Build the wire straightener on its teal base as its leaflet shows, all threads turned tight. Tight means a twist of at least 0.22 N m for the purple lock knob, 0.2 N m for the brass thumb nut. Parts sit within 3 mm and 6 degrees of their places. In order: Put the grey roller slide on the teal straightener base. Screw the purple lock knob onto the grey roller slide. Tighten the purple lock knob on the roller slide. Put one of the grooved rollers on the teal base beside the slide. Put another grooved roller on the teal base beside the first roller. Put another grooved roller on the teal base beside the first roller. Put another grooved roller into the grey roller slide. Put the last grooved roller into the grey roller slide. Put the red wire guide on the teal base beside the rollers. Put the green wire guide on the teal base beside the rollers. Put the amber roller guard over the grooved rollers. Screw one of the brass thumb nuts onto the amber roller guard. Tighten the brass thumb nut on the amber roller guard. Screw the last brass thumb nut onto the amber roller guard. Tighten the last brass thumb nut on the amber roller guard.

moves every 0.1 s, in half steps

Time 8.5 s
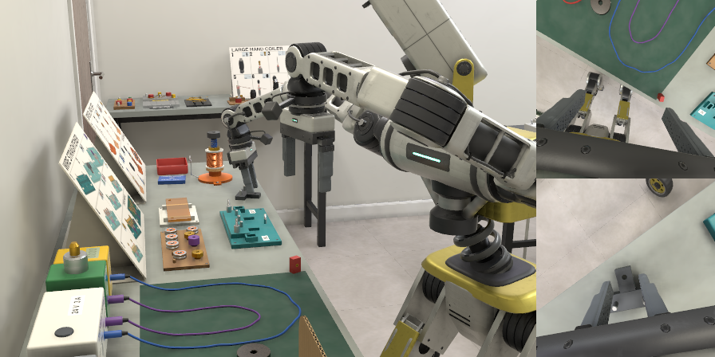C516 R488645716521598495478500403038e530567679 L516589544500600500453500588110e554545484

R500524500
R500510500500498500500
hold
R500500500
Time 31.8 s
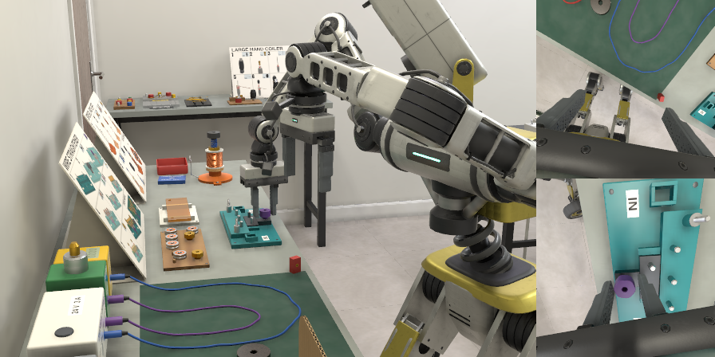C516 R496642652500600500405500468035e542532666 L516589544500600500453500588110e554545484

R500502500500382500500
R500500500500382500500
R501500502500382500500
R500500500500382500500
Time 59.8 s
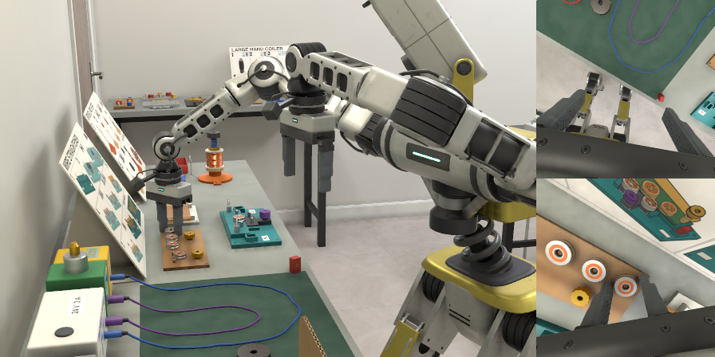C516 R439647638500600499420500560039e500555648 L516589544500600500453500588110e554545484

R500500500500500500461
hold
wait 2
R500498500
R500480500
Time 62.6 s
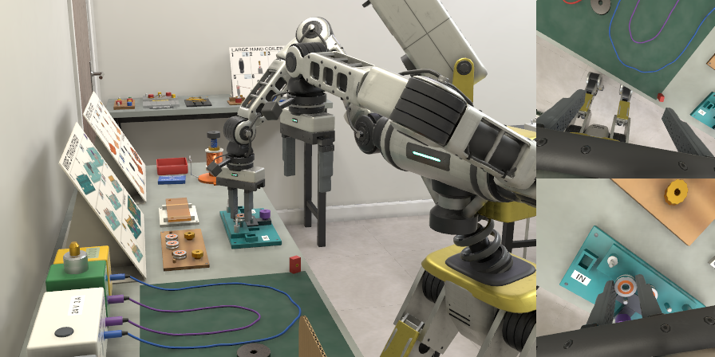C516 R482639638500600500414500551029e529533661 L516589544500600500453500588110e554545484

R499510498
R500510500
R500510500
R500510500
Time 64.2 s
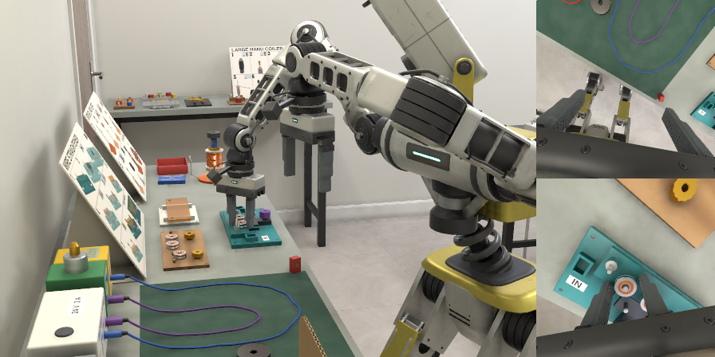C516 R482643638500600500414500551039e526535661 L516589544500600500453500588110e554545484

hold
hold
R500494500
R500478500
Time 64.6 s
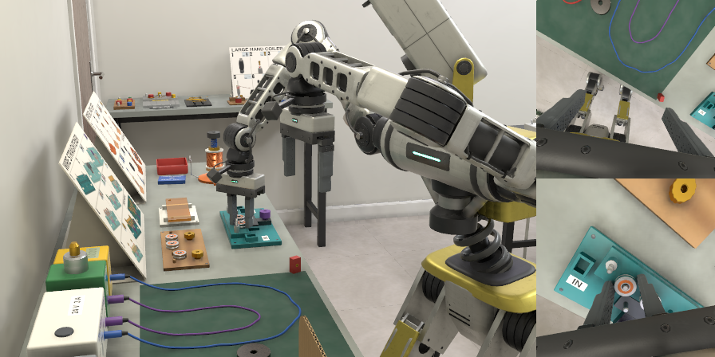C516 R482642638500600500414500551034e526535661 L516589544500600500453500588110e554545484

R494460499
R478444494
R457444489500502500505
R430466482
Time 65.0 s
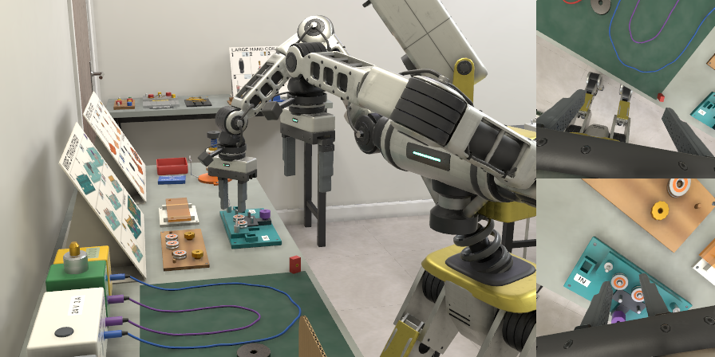C516 R476632636499600500415499552039e529533660 L516589544500600500453500588110e554545484

R413490477499502498500
R405500476499502498500
R405502476500502500500
R405504476501504502500
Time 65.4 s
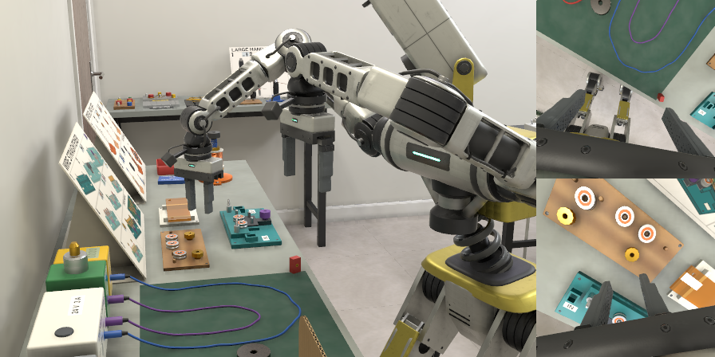C516 R456631631501600500416501554039e515540656 L516589544500600500453500588110e554545484

R411512476
R426526480
R445536486
R471538494
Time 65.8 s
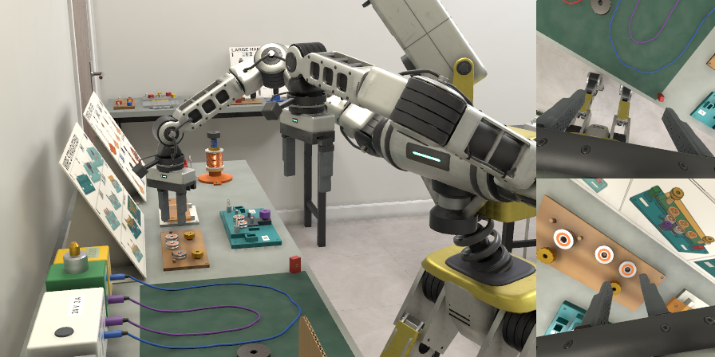C516 R442637627501600500416500555039e503547647 L516589544500600500453500588110e554545484

R490532497
R500518500
hold
hold
hold
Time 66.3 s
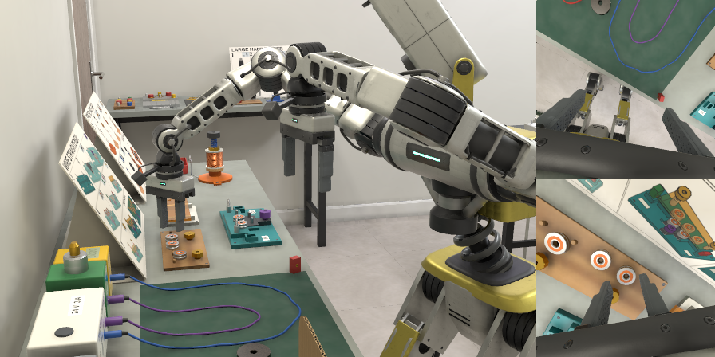C516 R442641627500600500416500554039e501549646 L516589544500600500453500588110e554545484

R497512500
R496526498
R496534498
R497530500
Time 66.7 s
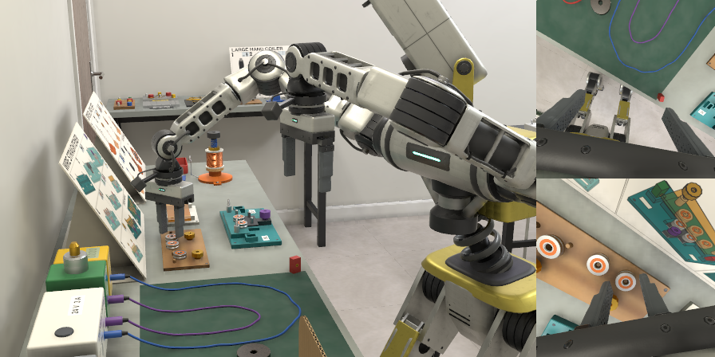C516 R441645627500600500416500554039e500552645 L516589544500600500453500588110e554545484

R500518500
hold
hold
R500500500500500500461
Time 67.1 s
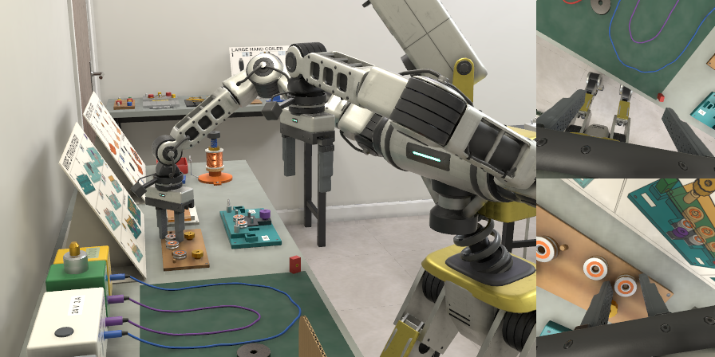C516 R441647627500600500416500554039e499553644 L516589544500600500453500588110e554545484

hold
hold
hold
R500496500
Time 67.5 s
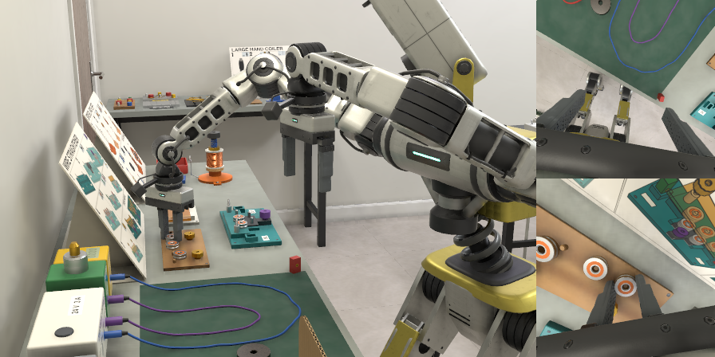C516 R441647627500600500416500554029e499553644 L516589544500600500453500588110e554545484

R500480500
R501462502
R508438507
R519426516
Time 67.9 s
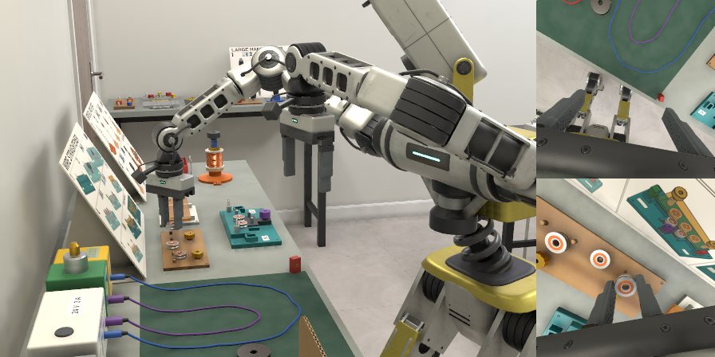C516 R442637628499600500416499554029e502549646 L516589544500600500453500588110e554545484

R541438535500494500500e551470549
R562464554499488498500
R572486564499486498500
R576496566502484499500
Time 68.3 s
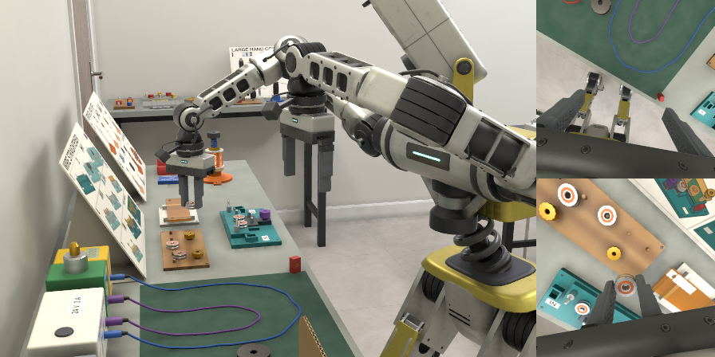C516 R455630639499600499412500547029e515544659 L516589544500600500453500588110e554545484

R577500565502484499500
R577502565500486497500
R573504563500484497500
R570508558502484499500
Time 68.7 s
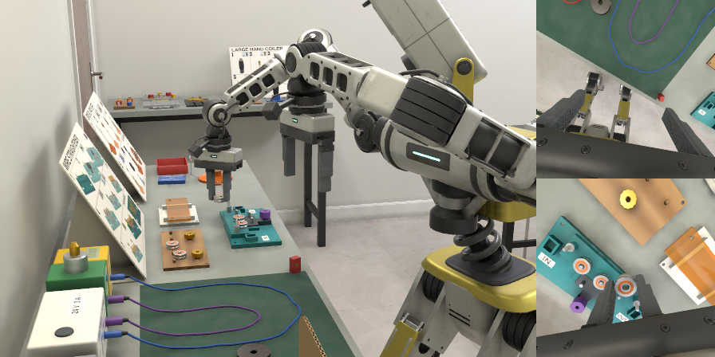C516 R468631651500600499407500538029e530541667 L516589544500600500453500588110e554545483

R560514550502488499500
R548520542
R528530524
R509534508
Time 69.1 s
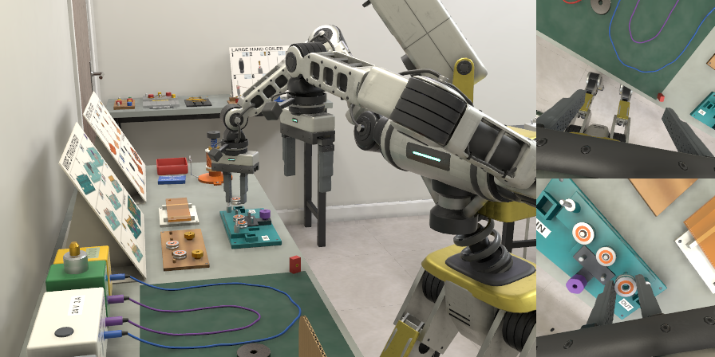C516 R478635660500600500406500533029e537539669 L516589544500600500453500588110e554545484

R501522502
hold
R500500500
hold
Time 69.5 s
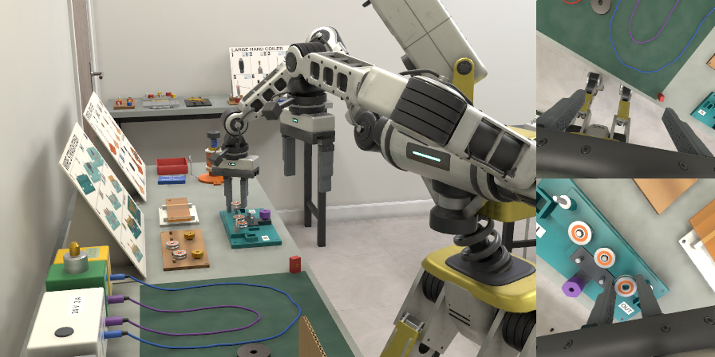C516 R479638660500600500406500533029e536540670 L516589544500600500453500588110e554545484

hold
hold
R500502500
R499506498
R499508498
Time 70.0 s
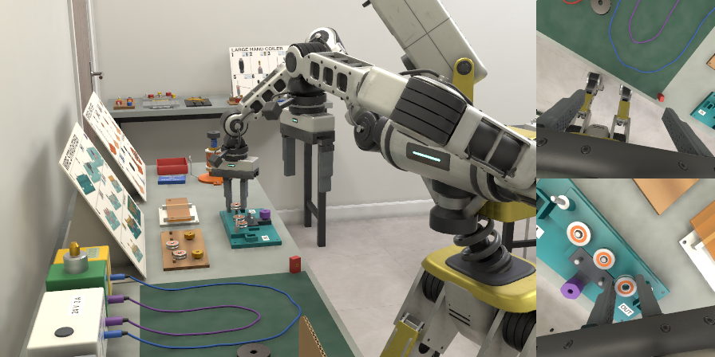C516 R478639660500600500406500533029e535540670 L516589544500600500453500588110e554545484

R500510500
R500510500
R500510500
R500510500
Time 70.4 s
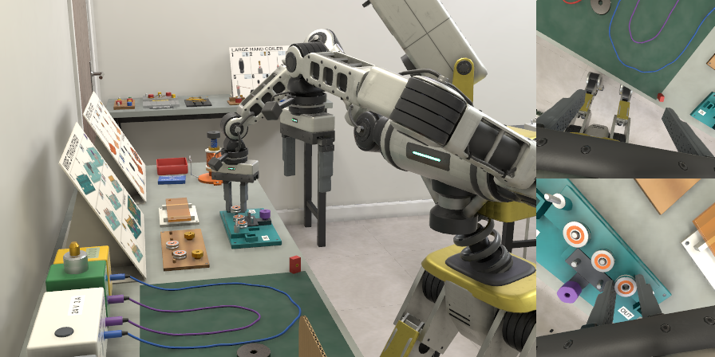C516 R478641660500600500406500533029e534541670 L516589544500600500453500588110e554545484

R500510500
R500510500
R500510500
R500508500
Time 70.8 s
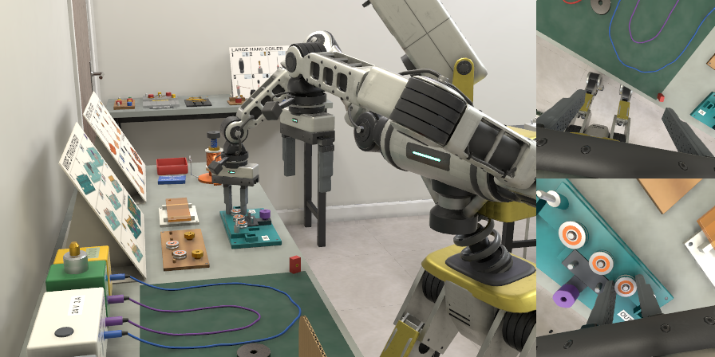C516 R478643660500600500406500533029e533542670 L516589544500600500453500588110e554545484

hold
hold
R500502500500500500510
R500502500500500500505
hold
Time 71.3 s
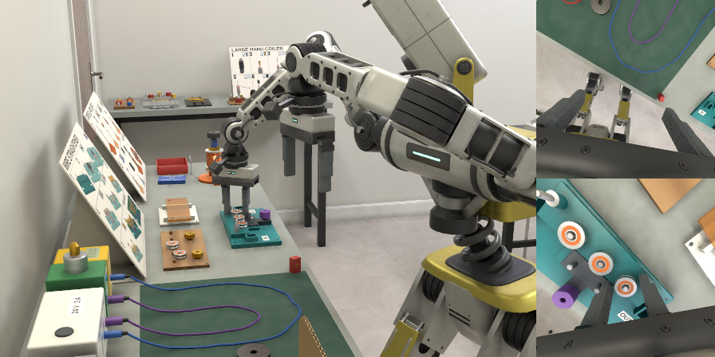C516 R478644660500600500406500533034e533542670 L516589544500600500453500588110e554545484

hold
R500488500
R500468500
R496452495500494500500
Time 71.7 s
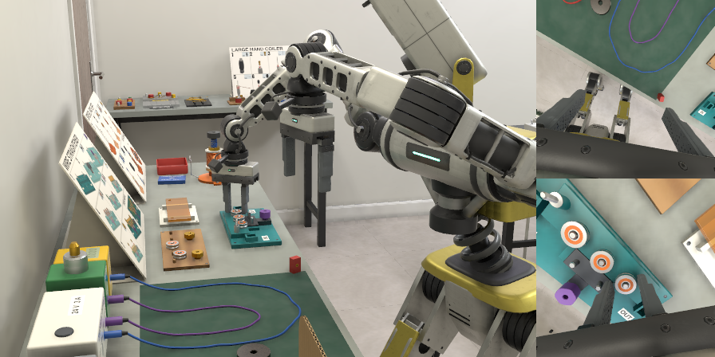C516 R478641660500600500406500533034e534541670 L516589544500600500453500588110e554545484

R489446486500484500500
R483454480500466500505
R482474479500446500500
R482490479500434500500
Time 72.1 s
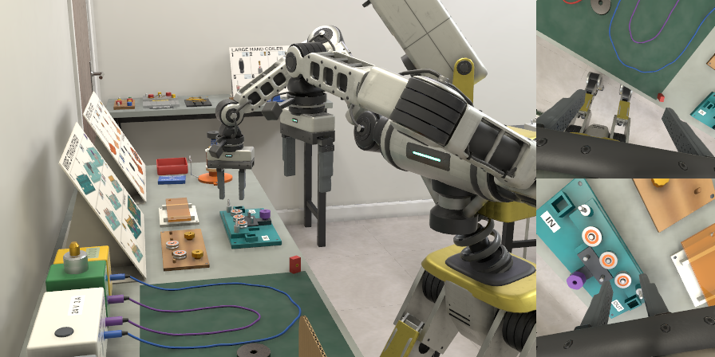C516 R476632656500600500400500509039e536539670 L516589544500600500453500588110e554545484

R479496475500428500500
R478498474500428500500
R477500472500430500500
R477502472500430500500
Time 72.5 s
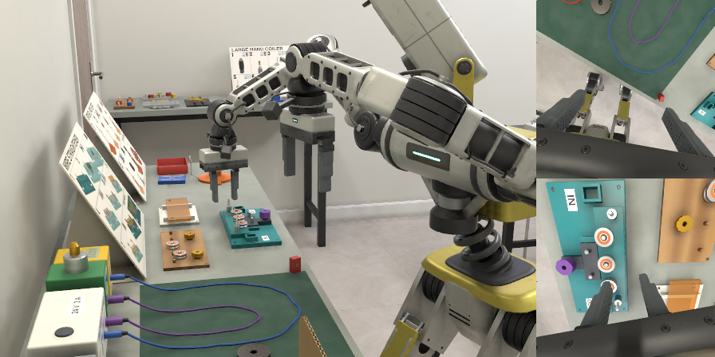C516 R471631650500600500409500458039e533545672 L516589544500600500453500588110e554545484

R476500471500428500500
R476500471500428500500e477542509
R474500472500430500500
R476500471500430500500
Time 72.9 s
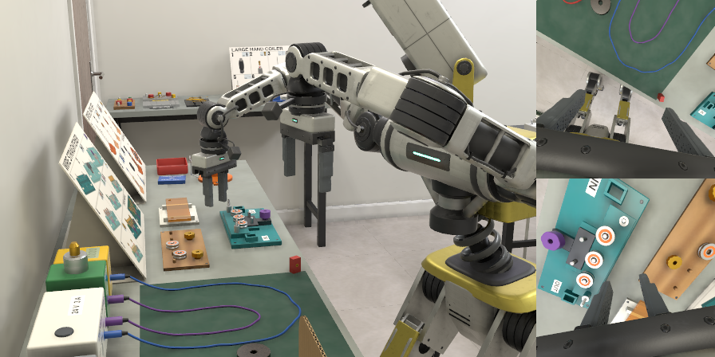C516 R466631644500600500443500418039e528553673 L516589544500600500453500588110e554545484

R477500472500428500500
R476502471500428500500
R476502471500430500500
R476500471500430500500
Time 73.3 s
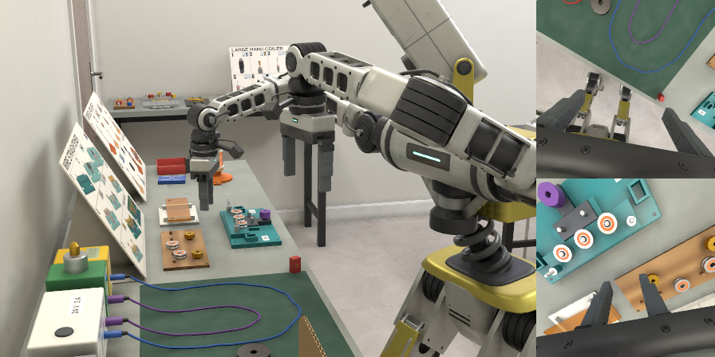C516 R461631638500600500492500400039e522563673 L516589544500600500453500588110e554545484

R476500471500428500500
R476500471500428500500
R475500469500428500500
R475500469498430501500
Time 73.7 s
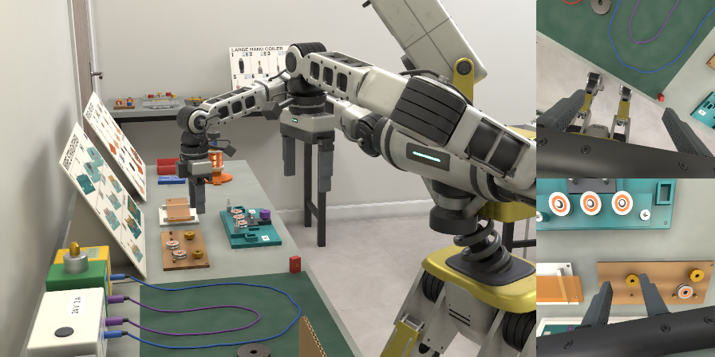C516 R456631632501600501544500410039e516562669 L516589544500600500453500588110e554545484

R476500471498430501500
R476498471500428500500
R477500472500428500500
R480502473500428500500
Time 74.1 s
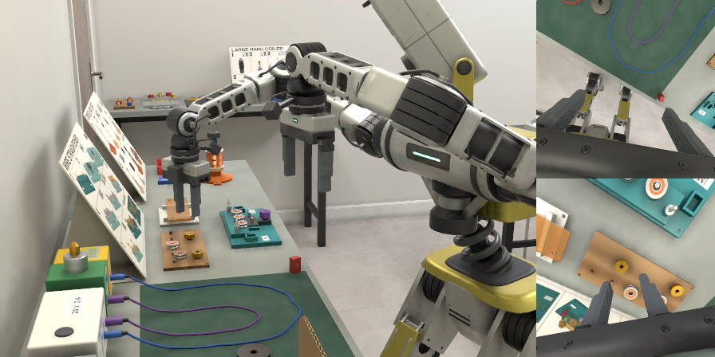C516 R451631626500600501583500444039e510557662 L516589544500600500453500588110e554545484

R481502477498428501500
R482502479498428501500
R483504480500430500500
R482510479500438500500
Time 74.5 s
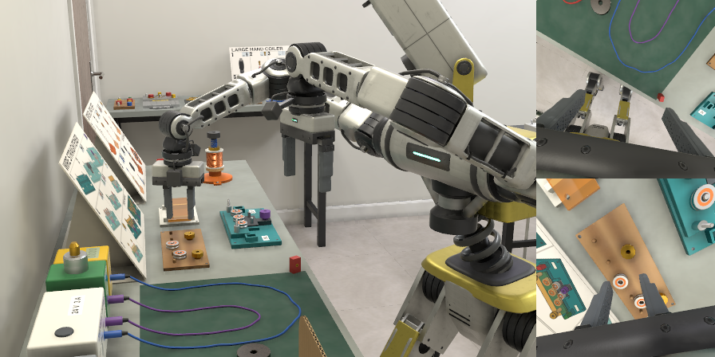C516 R447632621500600500600500493039e506556657 L516589544500600500453500588110e554545484

R480522473500454500500
R482534476500472500500
R491542487
R496534498
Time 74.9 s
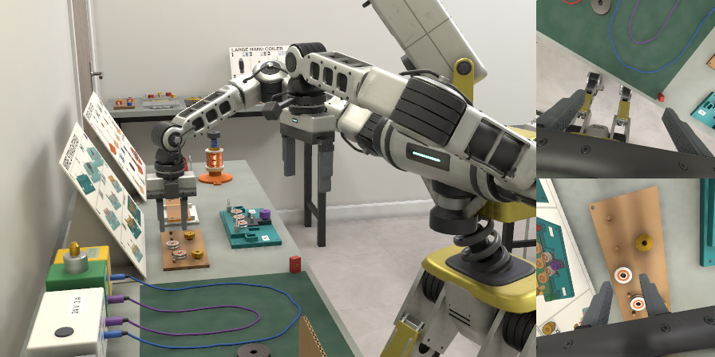C516 R444638616500600500599500517039e501558651 L516589544500600500453500588110e554545484

hold
R500502500
hold
hold
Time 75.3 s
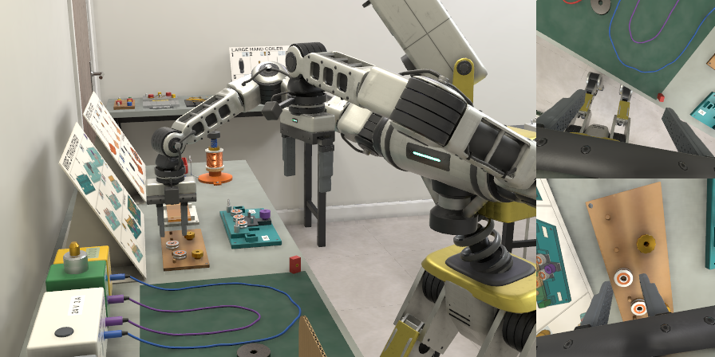C516 R444640617500600500599500517039e501558651 L516589544500600500453500588110e554545484

R497514500
R495528496
R496536498
R497532500
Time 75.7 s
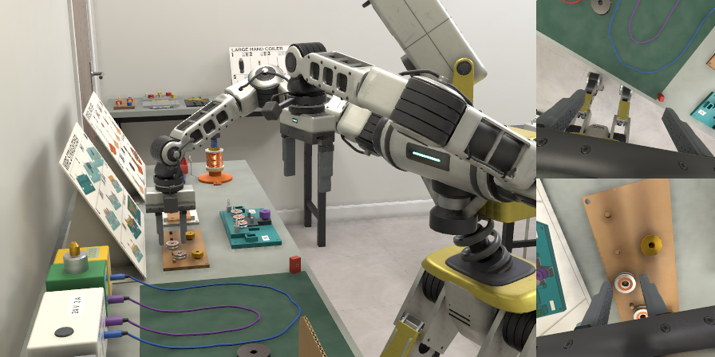C516 R443646616500600500599500516039e499560649 L516589544500600500453500588110e554545484

R500518500
R500506500500500500461
R500500500
hold
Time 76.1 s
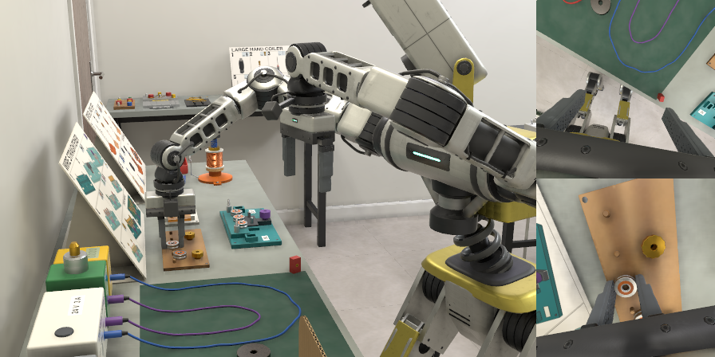C516 R443648616500600500599500516029e499561649 L516589544500600500453500588110e554545484

hold
R500496500
R500480500
R503458500
R512436506
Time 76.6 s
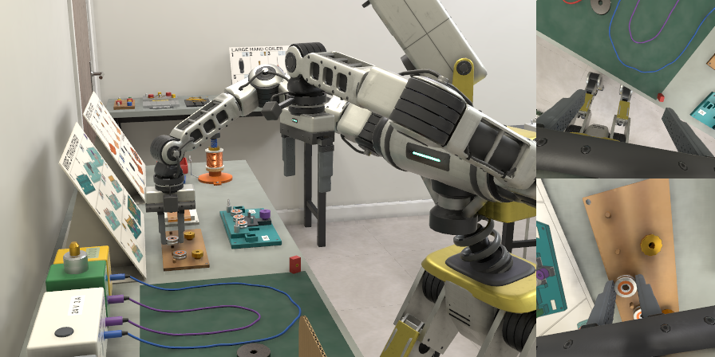C516 R443643616500600500599500516029e500559650 L516589544500600500453500588110e554545484

R522424513500496500500e533484538
R534440522500472500500e540498550
R543468528500446500500e540516555
R556488536502432499500e546536563
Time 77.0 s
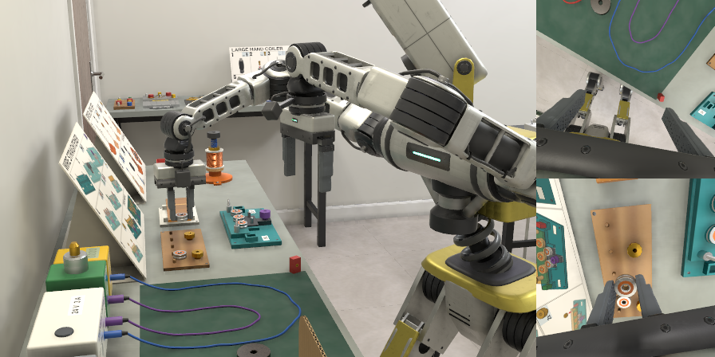C516 R450631621499600500593501536029e508558660 L516589544500600500453500588110e554545484

R565494541502430499500
R569498543502430499500
R571502542500428497500
R570502541500428497500e560654538
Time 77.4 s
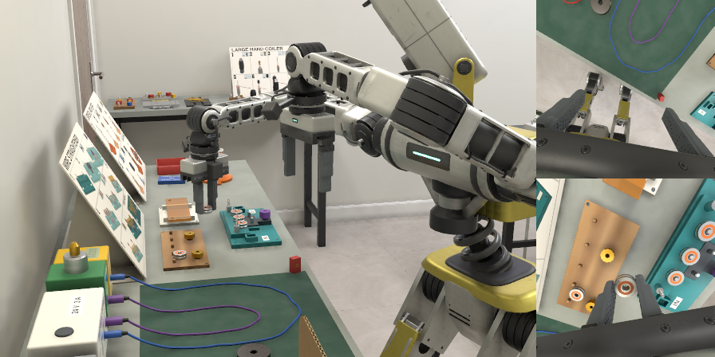C516 R464630629499600500563501578029e520579675 L516589544500600500453500588110e554545484

R570502541502428499500e556634516
R568504545504430499500e559584513
R561504539503430498500e558542514
R552504534502432496500e553512518
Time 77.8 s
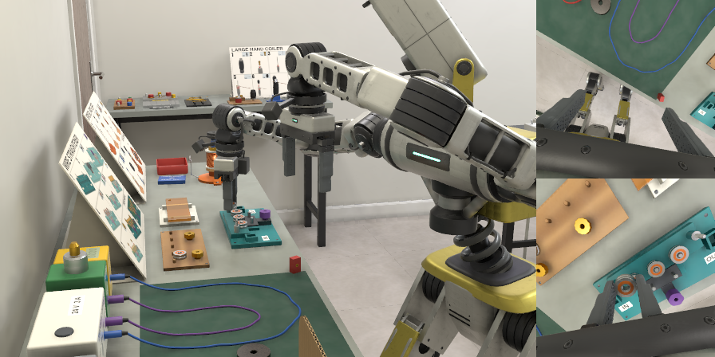C516 R478631638499600500515501599029e533600678 L516589544500600500453500588110e554545484

R546506528502438499500e549500516
R545512527502458499500e551512512
R542518526500480500500e553516508
R527530517e543504508
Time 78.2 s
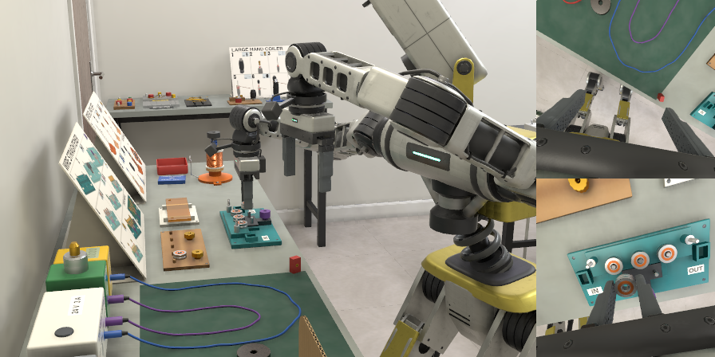C516 R487633644499600500483500599029e544602681 L516589544500600500453500588110e554545483

R510536507
R501524502
hold
hold
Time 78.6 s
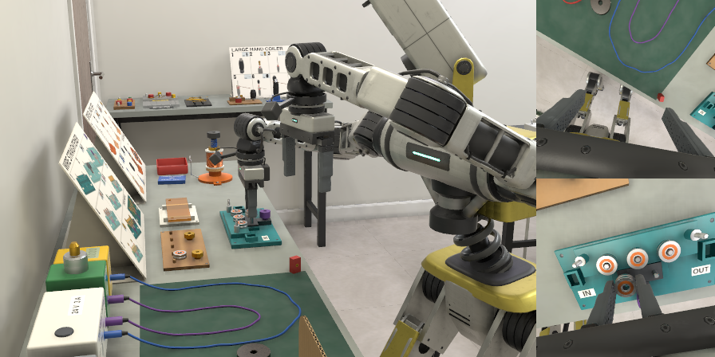C516 R488638645499600500483500599029e548602682 L516589544500600500453500588110e554545484

R500500500
hold
R500504500
R500508500
R501510502
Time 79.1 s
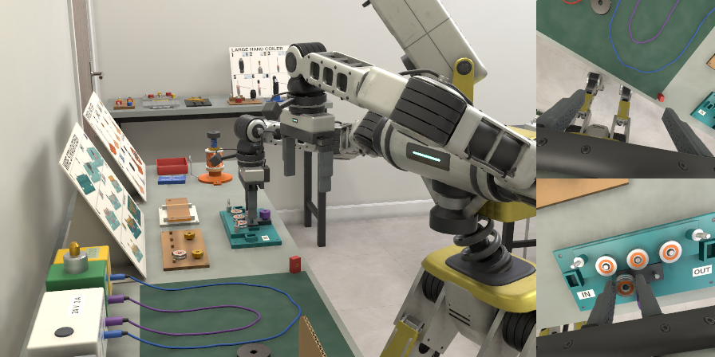C516 R488639645499600500483500599029e548602682 L516589544500600500453500588110e554545484

R500510500
R500510500
R500510500
R500512500
